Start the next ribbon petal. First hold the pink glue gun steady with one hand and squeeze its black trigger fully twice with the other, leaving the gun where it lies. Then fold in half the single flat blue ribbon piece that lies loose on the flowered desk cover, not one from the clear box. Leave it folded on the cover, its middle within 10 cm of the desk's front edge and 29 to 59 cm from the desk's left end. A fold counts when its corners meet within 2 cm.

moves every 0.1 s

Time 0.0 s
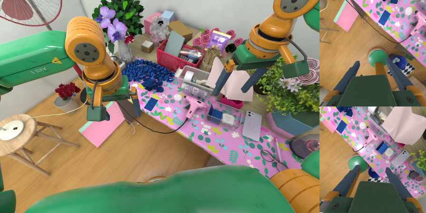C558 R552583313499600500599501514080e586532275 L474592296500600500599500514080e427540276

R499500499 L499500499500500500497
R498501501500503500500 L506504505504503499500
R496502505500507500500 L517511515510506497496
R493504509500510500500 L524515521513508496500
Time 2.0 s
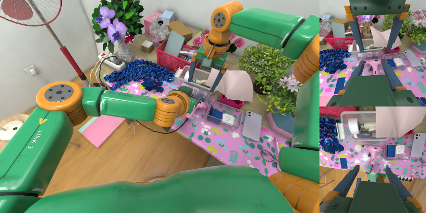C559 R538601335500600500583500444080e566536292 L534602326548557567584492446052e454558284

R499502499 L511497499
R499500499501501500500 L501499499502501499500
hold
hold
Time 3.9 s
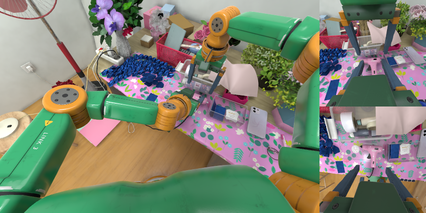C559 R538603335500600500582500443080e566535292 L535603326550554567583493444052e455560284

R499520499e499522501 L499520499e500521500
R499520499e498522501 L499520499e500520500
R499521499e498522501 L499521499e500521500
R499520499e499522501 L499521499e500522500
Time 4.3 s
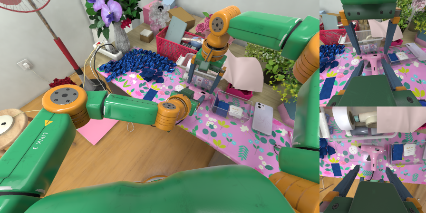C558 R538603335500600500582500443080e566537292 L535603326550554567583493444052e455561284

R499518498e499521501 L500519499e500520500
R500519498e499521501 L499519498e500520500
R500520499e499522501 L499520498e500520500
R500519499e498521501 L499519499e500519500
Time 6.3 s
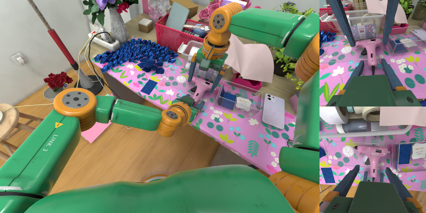C558 R538601335500600500582500443080e566534292 L537611324551554567582493443052e458562284

L499500499500500500472
hold
hold
hold
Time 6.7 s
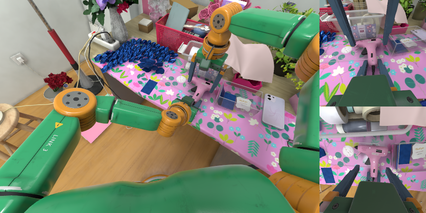C559 R538601335500600500582500443080e566534292 L537611324551554567582493443030e458562284

hold
hold
L499499499500500500490
hold
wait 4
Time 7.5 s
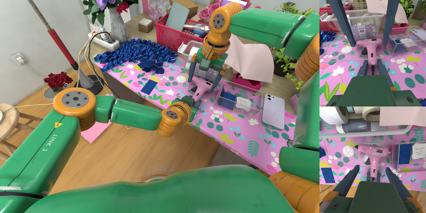C559 R538601335500600500582500443080e566534292 L537611324551555567582493443029e458562284

R498506501500501500496
R497512503500501500491
R497519502500501500500
R498523500500502500496
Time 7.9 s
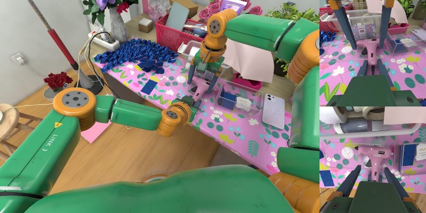C559 R537606336500600500581500441071e565537293 L537611324551555567582493443029e458562284

R499520499
R500514499501502500481
R502507497
R502502496501500500496
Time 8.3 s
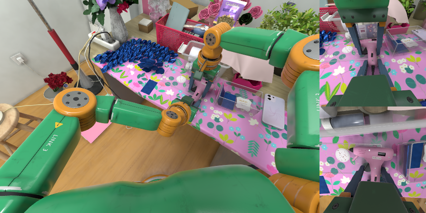C559 R537612336500600500580500439050e565540294 L537612325550555567583493444029e458562284

R502501497
hold
hold
R500500498500500500490
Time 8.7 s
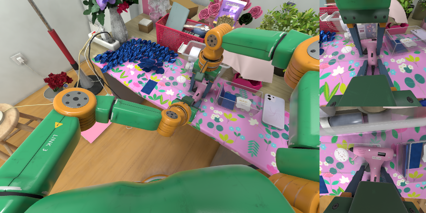C558 R538613336500600500580500440048e566540293 L537611324551555566582492443029e458562284

R500500498500500500490
R499500499500500500490
hold
hold
hold
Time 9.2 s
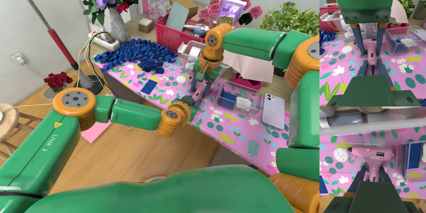C558 R538613335500600500580500440041e566540293 L537611325550555567582492444029e458562284

R496500501500501500510
R494500503500501500518
hold
R499500499500500500489
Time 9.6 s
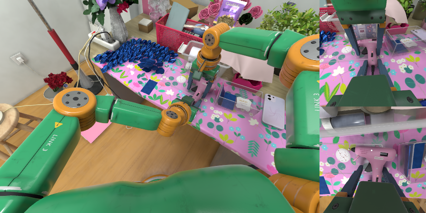C559 R537613336500600500579500439059e564540294 L537611324551555567582492443029e458562284

R502499497
R503499495
R502499496501500500496
hold
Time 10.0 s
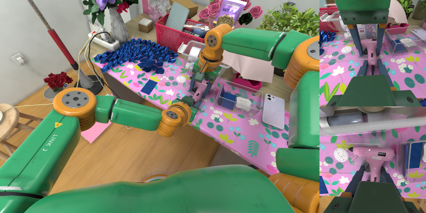C559 R538613335500600500579500439048e566540293 L537611324551555567582493443029e458562284

R500499499500500500490
R499500499500500500490
R498499499500500500490
hold
hold
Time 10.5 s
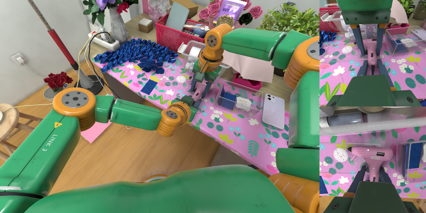C559 R538613335500600500580500440041e566540293 L537611325550555567582492444029e458562284

R499499499
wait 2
R496499501500500500510
R495499503500500500523 L501500498501501500523
R496500502
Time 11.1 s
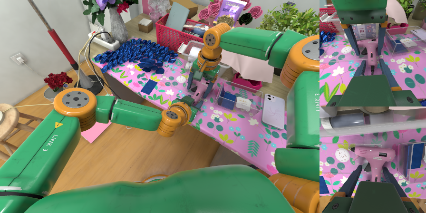C559 R537613336500600500580500440064e565540294 L537611324551554567582493443050e458562284

R498498500 L499497498500500500500
R499486499 L496484495
R499475499501499500500 L493473491499499500503
R497477499502493500500 L487476487495496501500
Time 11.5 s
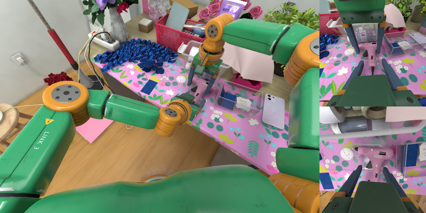C559 R537607336500600500580500440064e565538293 L536605322550555567582493444055e456558285

R495486500503486501500 L480484484490493503503
R490490502504483501500 L470488480487492504500
R486491502504483500500e494494501 L462489478487491504500
R483492502504483500500e492494501 L456491479487491504500
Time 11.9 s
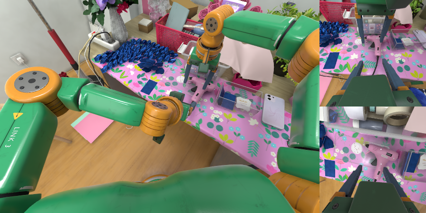C558 R532602337498600506593504463064e564536293 L521599314539569561589488456058e449549285

R482494503504483501500 L454492481487491504505
R482495503504482501500 L454493482486491504500
R482496503504482501500 L454494482486491504503
R481496503504483501500 L453495483486490505500
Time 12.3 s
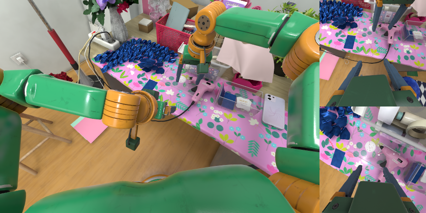C558 R524600339495599511599506489064e562535294 L501595306528582550594486471066e436543281

R480497503504483501500 L452495484486490505503
R481498502504483501500 L452495484486491505500
R482498502504483501500 L452496484486491505503
R481498502504483501500 L452496484487491505500
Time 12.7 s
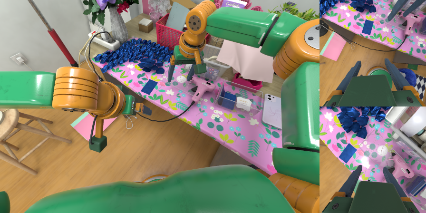C558 R516599340490598515598507516064e559535295 L481593300517592536598487486072e422540272

R481498503504483502497 L452496484487491505500
R481499503504482502497 L452496485486491505500
R482500503504482501500 L452497485486491505505
R482500502504483501500 L452497485486491505500e484498477
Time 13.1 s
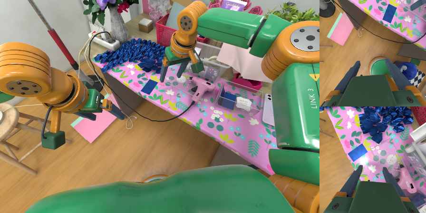C558 R508599342484597517591507542061e555537296 L460592294508598519600492500077e412541261

R482500502504483501500 L453497486486491505503e488500481
R482500502504483501500 L462497487487491505500e495499490
R482501503504483501500 L472498490488492505500e499500498
R482501503504483501500 L485498494492495504500
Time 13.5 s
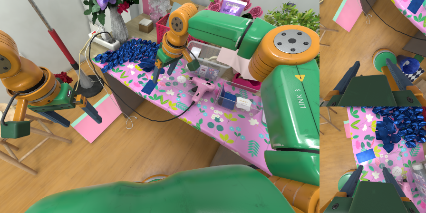C558 R501599343480596517579506562061e551539297 L447591290502600503599497512080e408541255

R482502502504483501500
R482503501504483502500 L500500498499499502500
R484504502504483502500
R488505501504482501500
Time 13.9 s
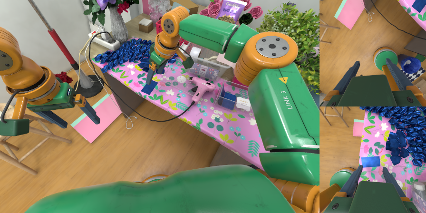C558 R492601344473595516557502582061e546542298 L445591289500600500599500514080e408541256

R492505500504484501500
R497503499503490501500
R500501499
hold
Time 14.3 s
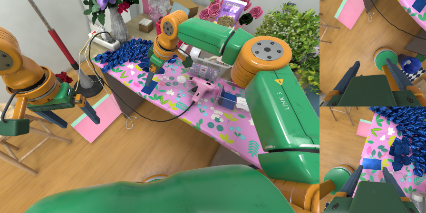C558 R490602344470594516547500589061e546544298 L445591289500600500599500514080e408540256

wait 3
R502499499
R503499500 L502500499
hold
hold
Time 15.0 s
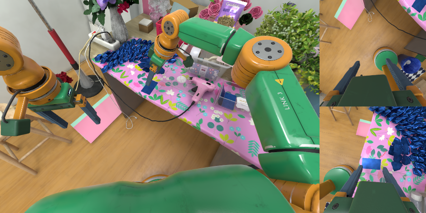C558 R491602345470594516547500588061e546544298 L446591289500600500599500514080e409540256

hold
R494511500499500500500
R488522501498500500500
R488526502497500500500
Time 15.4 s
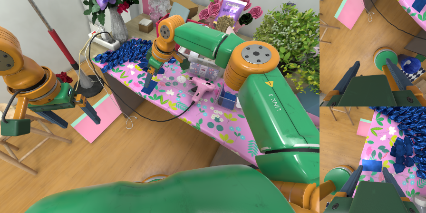C558 R488606345470594514547502588061e541547298 L446591289500600500599500514080e408540256

R492524501497501501500
R497518499
R500511499
R502505499
